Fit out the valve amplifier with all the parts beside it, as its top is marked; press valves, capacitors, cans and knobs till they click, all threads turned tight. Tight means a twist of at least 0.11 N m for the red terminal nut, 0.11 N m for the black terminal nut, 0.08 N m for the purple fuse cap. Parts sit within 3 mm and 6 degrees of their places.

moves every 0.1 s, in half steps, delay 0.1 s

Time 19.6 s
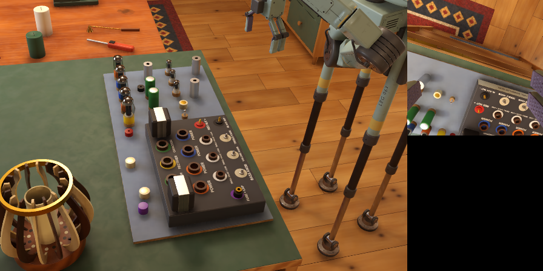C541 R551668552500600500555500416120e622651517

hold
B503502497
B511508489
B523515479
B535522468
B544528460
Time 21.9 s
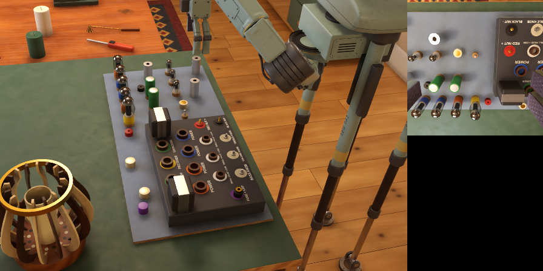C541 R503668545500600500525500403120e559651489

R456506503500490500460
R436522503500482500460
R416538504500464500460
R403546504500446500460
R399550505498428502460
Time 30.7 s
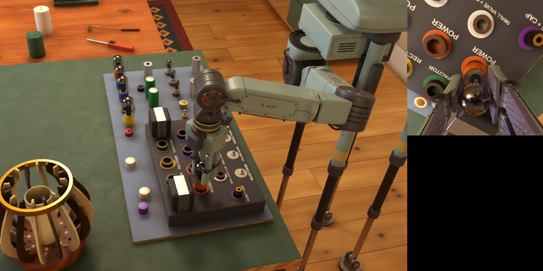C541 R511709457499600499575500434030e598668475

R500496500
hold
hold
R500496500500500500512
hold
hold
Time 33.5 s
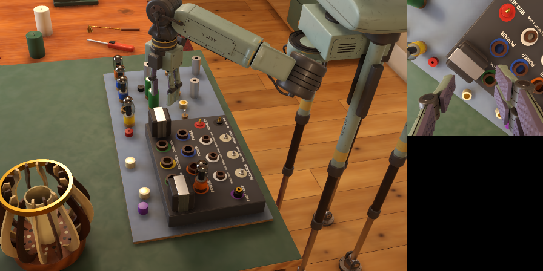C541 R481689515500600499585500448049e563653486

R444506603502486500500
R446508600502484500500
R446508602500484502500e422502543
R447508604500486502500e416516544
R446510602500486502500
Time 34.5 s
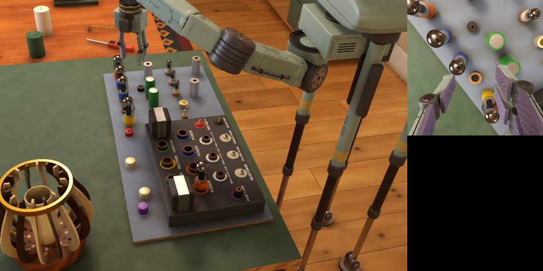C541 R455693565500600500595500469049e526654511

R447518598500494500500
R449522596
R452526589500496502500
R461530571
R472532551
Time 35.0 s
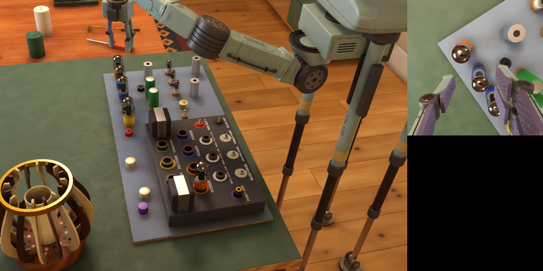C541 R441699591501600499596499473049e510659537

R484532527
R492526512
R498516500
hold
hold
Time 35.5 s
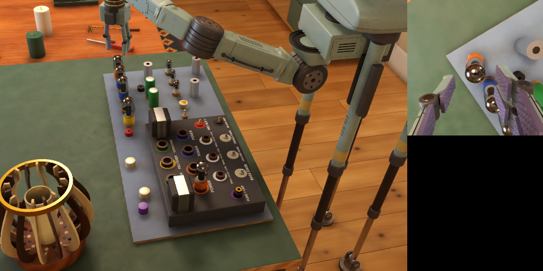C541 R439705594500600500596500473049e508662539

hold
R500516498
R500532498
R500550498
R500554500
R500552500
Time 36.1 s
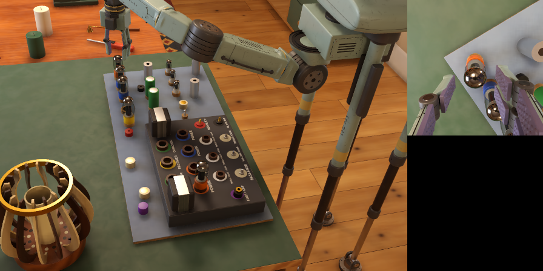C541 R439712594500600500596500473049e507665537

R500542500
R500530500
R500520500500500500460
R500512500500500500460
R500506500500500500460
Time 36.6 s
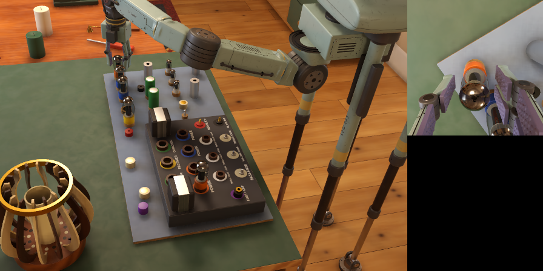C541 R439720594500600500596500473048e507668535

R500502500500500500460
R500500498500500500466
hold
hold
hold
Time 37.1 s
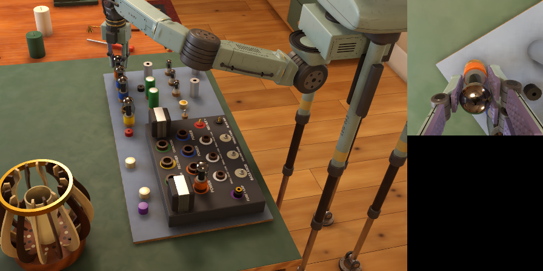C541 R439721594500600500596500473031e507669535

hold
R500486500
R500468500
R502444498
R503424495
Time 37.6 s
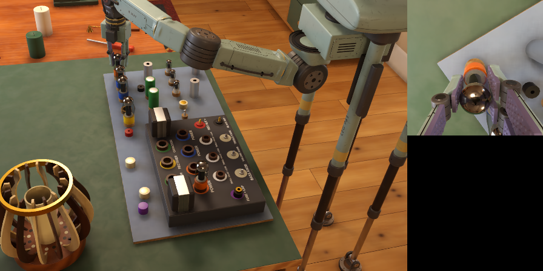C541 R439717594500600500596500473030e507666536

R510408486
R517396471
R528402449
R537416431
R547438417
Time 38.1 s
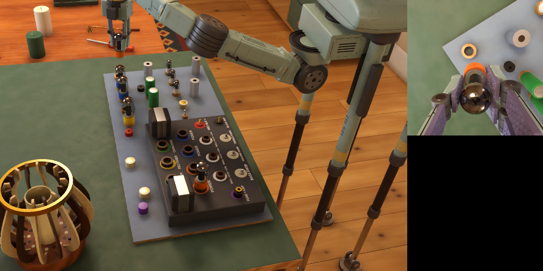C541 R443693586499600500596501473030e514655531

R553458406
R558478399e564480412
R559492395e568486411
R558500397
R557502393
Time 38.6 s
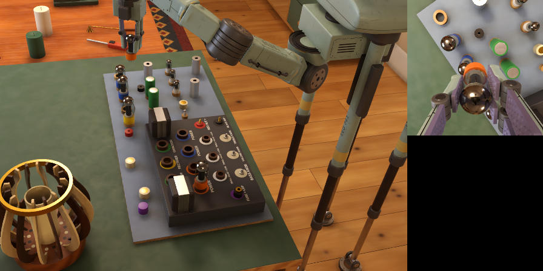C541 R457685562499600500596501473030e530650510

R559504393
R560506397
R559506395
R557506395
R557506395
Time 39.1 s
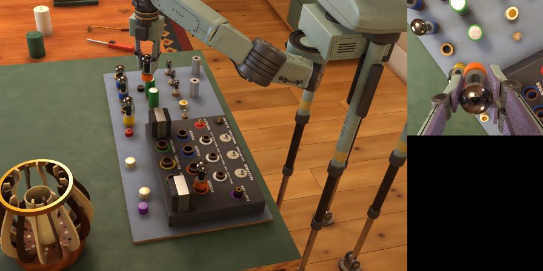C541 R471686538499600500596501473030e546652494

R559506395
R559506395e580516458
R557508395e577516465
R556510397e574520469
R558514397e572528472
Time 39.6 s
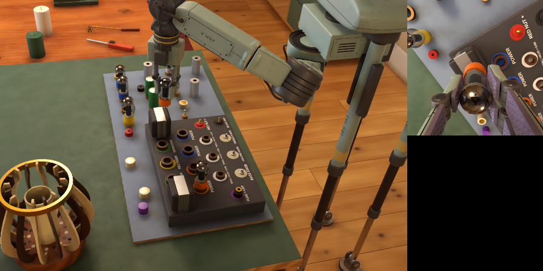C541 R487688508499600500596501473030e570658481

R558516397e569526476
R556520399
R553526406e567510491
R550534411e568502497
R539538431e550506498
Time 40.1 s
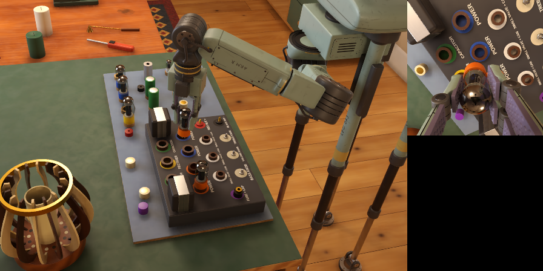C541 R502693482500600500596500473030e588663477

R527542453
R514540475
R505530491
R500516500
R500506500
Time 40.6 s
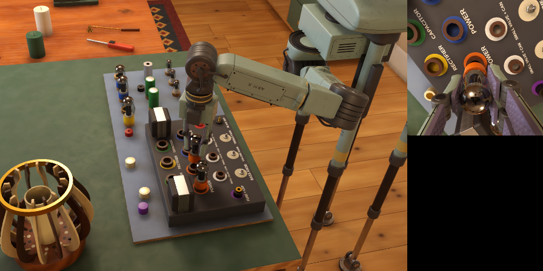C541 R506702474500600500596500473030e593667475

hold
hold
R500506500
R500512502
R500514502
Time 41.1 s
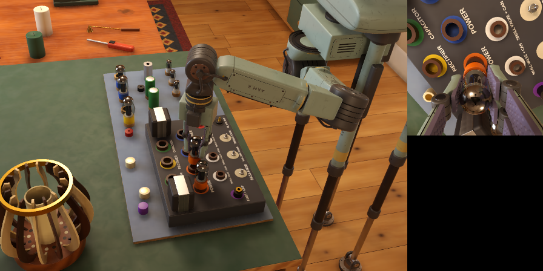C541 R506703474500600500596500473030e593668475

R500510500
R500508500
R500508500
R500510500
R500512500
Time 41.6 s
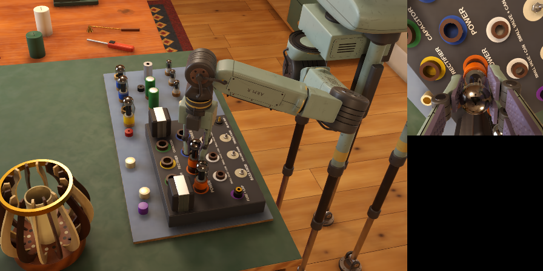C541 R506706474500600500596500473030e594669475

R500514500
R500516500
R500518500
R500524500
R500526498
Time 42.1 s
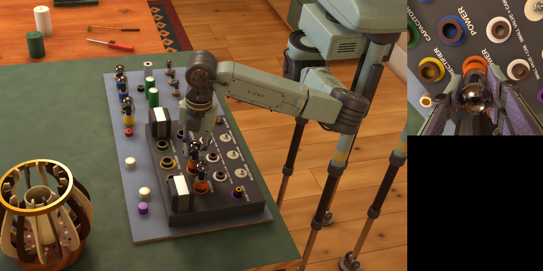C541 R507707474499600499596500473030e594670474

R500528498
hold
R500524500
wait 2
R500514500
R500504500
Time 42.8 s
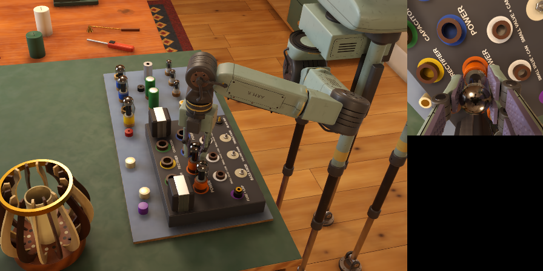C541 R506708474499600499596500473030e594670474

R500500500
R500496500
hold
hold
R500496500502500500512
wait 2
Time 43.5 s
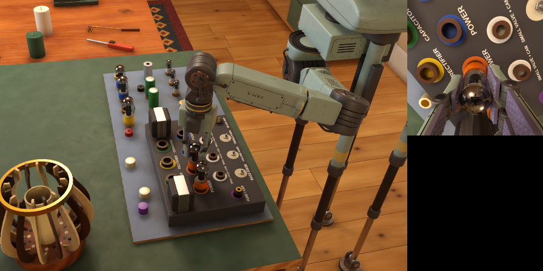C541 R506708474500600500596500473031e594670474

hold
hold
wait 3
R500486500
R500468500500500500515
R498444502
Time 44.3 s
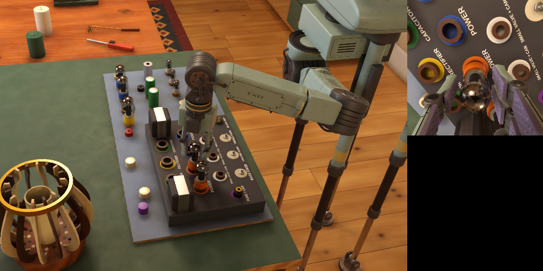C541 R506706474500600500596500473042e593669475

R493432509
R471438533
R449452559
R430472579
R423486586
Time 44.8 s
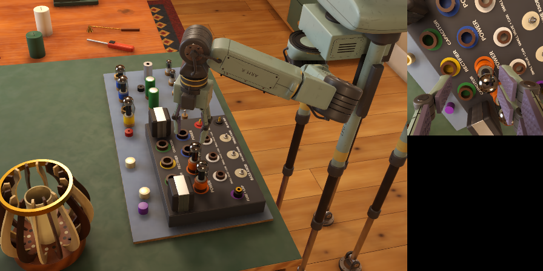C541 R499692482500600500596500473057e582660478

R421498588
R422504590e419482524
R422510590e419484528
R422510590
R421512588
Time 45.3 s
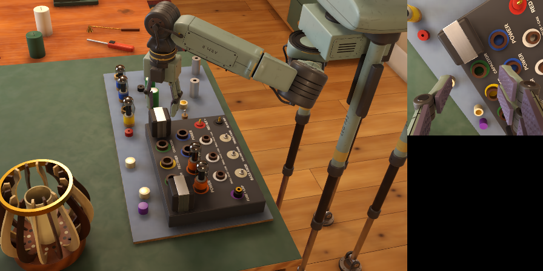C541 R481692503500600500596500473057e565657483

R421516588
R423518588
R428520581
R440524567
R456528550
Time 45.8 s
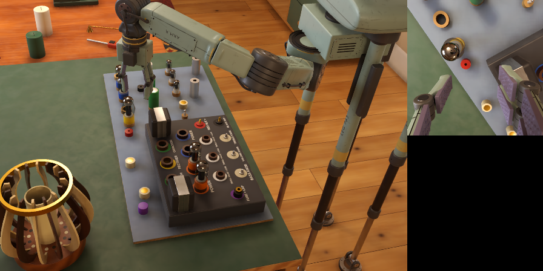C541 R462696525500600500596500473057e543657493

R474530529
R490526512
R498516502
hold
hold
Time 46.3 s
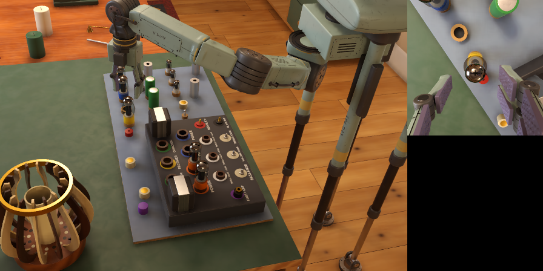C541 R455702532500600500596500473057e536659497

R500500500
R500502500
R500512500
R500524500
R500540500
R500550500
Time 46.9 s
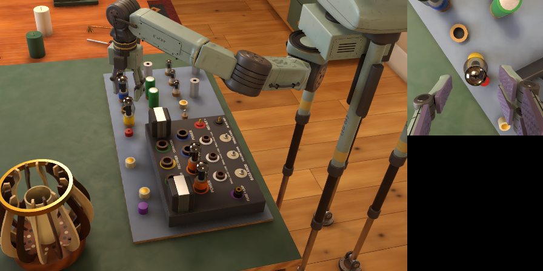C541 R455707533500600500596500473057e536662496

R500550498
R500544500
R500536500
R500532500
R500524500
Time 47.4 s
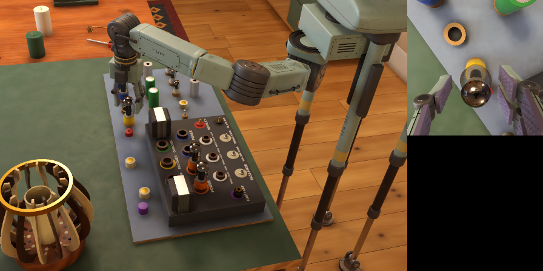C541 R455718532500600500596500473057e536666493

R500514500500500500460
R500508500500500500460
R500504500500500500460
R500502500500500500460
R500500500500500500460
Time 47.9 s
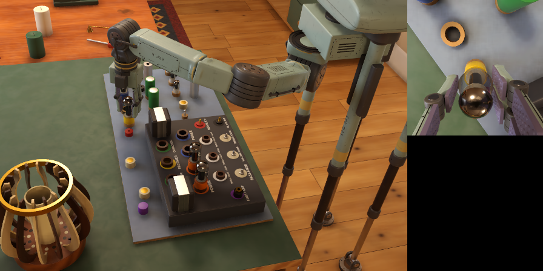C541 R455720532500600500596500473039e536668493

hold
hold
R500486500
R500470500
R502446500500496500500
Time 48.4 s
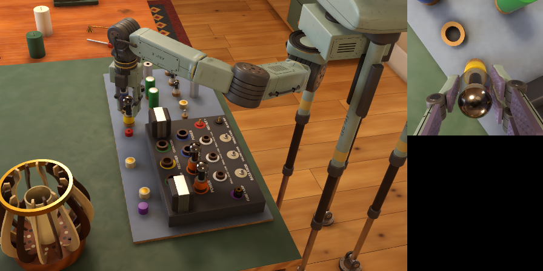C541 R455718532500600500596500473038e536667493

R505428493500492500500
R511410480500486500500
R519400466500482500500
R532410448500474500500
R540426435500466500500
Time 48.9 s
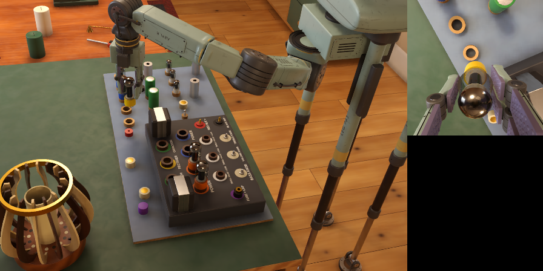C541 R458698528499600500599501484038e539659495

R543450428500462498500e554468485
R543468428500460498500e554474485
R541484430500460498500e551490479
R541492430500460500500e544514470
R541498430500460500500e544516470
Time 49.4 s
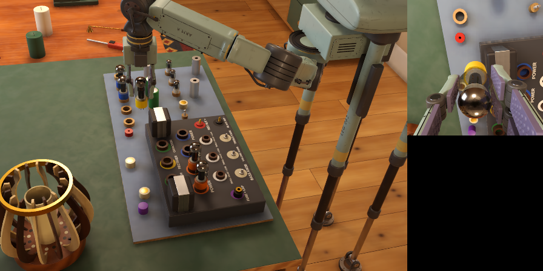C541 R469687509500600500598500518038e553652491

R545502428500460498500e549508476
R549506419500462498500
R553512414500464500500
R554526410500470500500
R550536421500478500500
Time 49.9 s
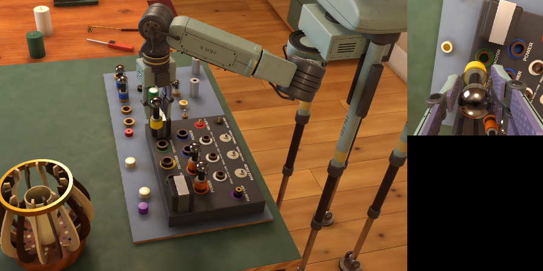C541 R481689489500600500586500550038e566654484

R535546441498484498500
R522550462498490498500
R511546482
R505534493500498500500
R500516500
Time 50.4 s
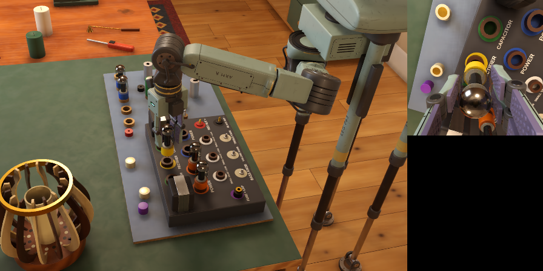C541 R488701478500600500581500559038e576660479

hold
hold
R500506500
R500512500
R500514500
R500510500
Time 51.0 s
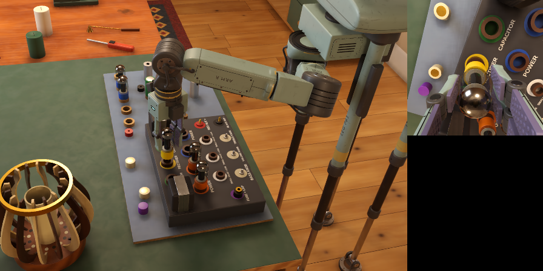C541 R488704478500600500581500559038e576662478

R500508500
R500508500
R500508500
R500510500
R500514500
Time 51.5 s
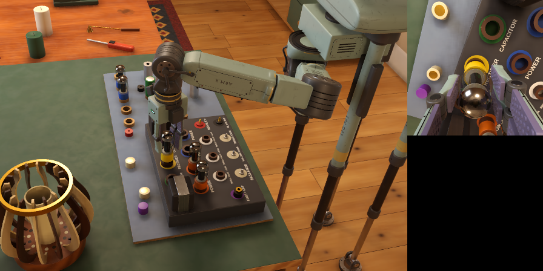C541 R488705478500600500581500559038e577662478

R500516500
R500518500
R500522500
R500526500
R500530500
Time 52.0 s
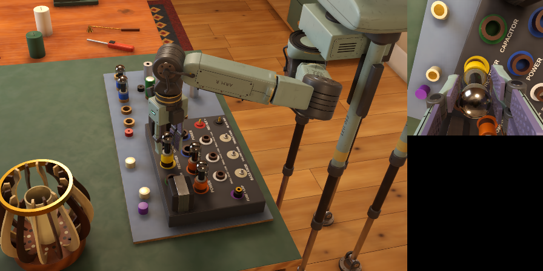C541 R488707478500600499581501559038e577663477

hold
hold
R500512500
R500504500
R500500500
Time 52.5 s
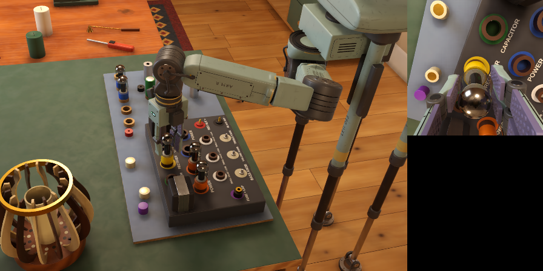C541 R488707478500600500581501559038e577663477

R500496500
hold
hold
R500496500500500500512
hold
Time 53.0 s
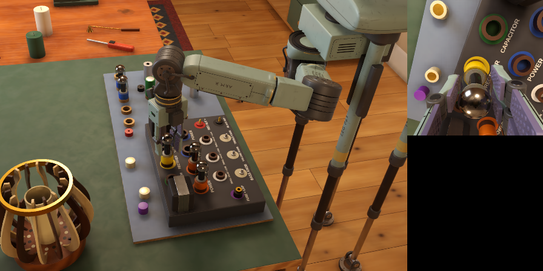C541 R488707478500600500581500559038e577663477

hold
hold
hold
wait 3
R500486500
R500470500
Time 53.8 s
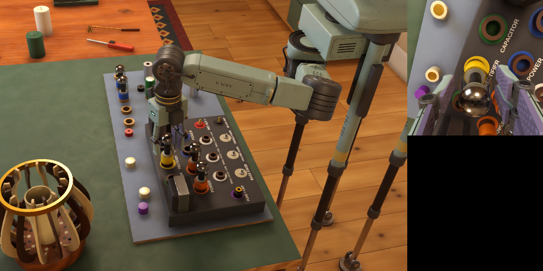C541 R488707478500600500581500559050e577663477

R498446500
R497432505
R488428526500502500500
R476436553500504500500
R462460577500506500500
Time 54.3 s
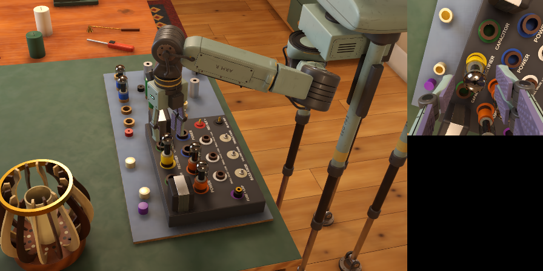C541 R487692481500600500581500558050e572655482

R453482595500508500500
R447498606500514500500
R447506608500516500500
R450510604500518500500
R450510604500522500500
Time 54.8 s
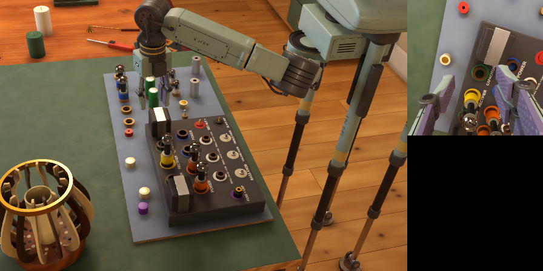C541 R474689506500600500587500550050e557653488

R448508604500524500500
R447510606502524500500e428496542
R449512606502524500500
R449514606500522502500
R449518606500518502500
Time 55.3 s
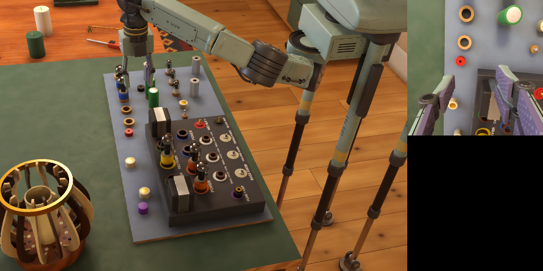C541 R461691533501600500595499531050e539653499

R450520604500516502500
R452524599500512502500
R455528593500510502500
R466536573
R476540549500504500500
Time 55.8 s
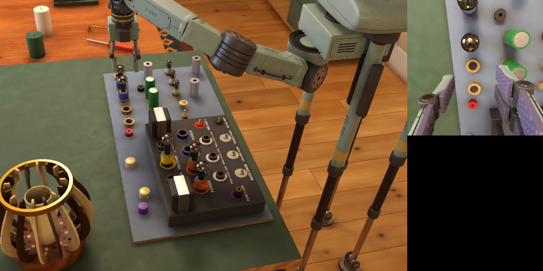C541 R450696556500600500598500520050e525655511

R486536525
R494530511
hold
R502506498
hold
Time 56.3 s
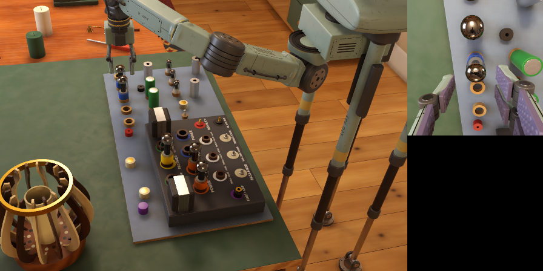C541 R447705563500600499598500518050e521659514

R500500500
R500502500
R500516502
R502532502
R500548502
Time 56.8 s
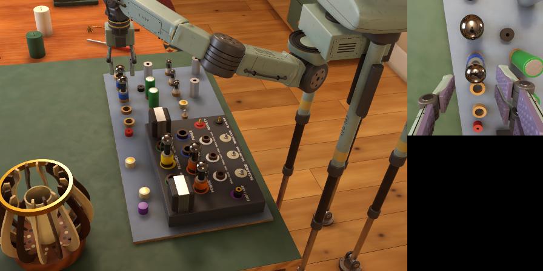C541 R447708563500600499598500518050e521660513

R500554500
R500550500
R500542500
R500532500
R500522500502500500460
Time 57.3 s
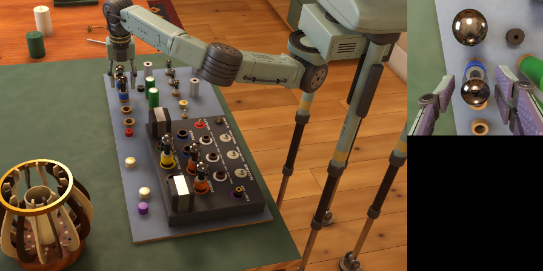C541 R447719564500600499598500518050e520665511

R500512500500500500460
R500504500500500500460
R500502502500500500460
R500500500500500500462
hold
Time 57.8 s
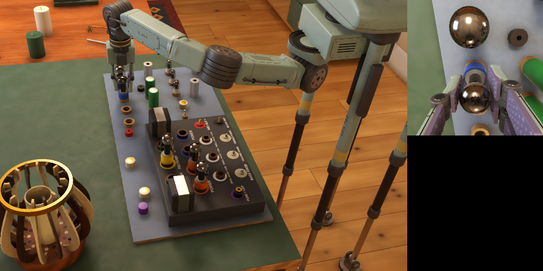C541 R447721563500600500598500518031e520666510

hold
hold
hold
R500488500
R502470500
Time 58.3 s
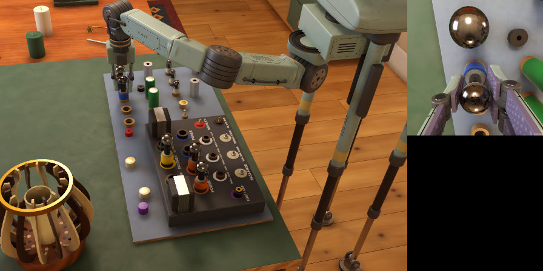C541 R447720563500600500598500518030e520666511

R503446495
R510430488
R523420470
R538418449
R551428431
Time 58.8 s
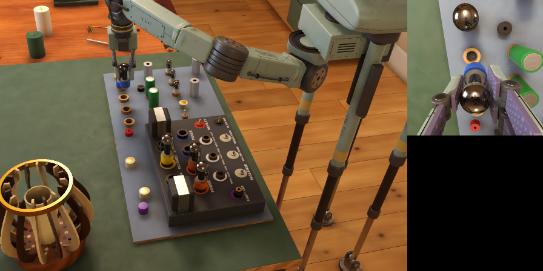C541 R452703558500600500598500518030e526658508

R560442421
R565456414
R566466412
R568474410
R568480410e585494451
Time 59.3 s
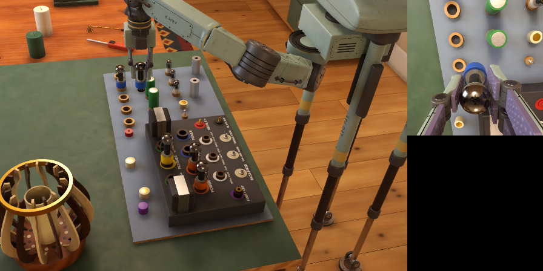C541 R468692536500600500598501518030e545653494

R570484407e587498453
R569486405e586504457
R570492407e582512460
R569498405e585514463
R569502405
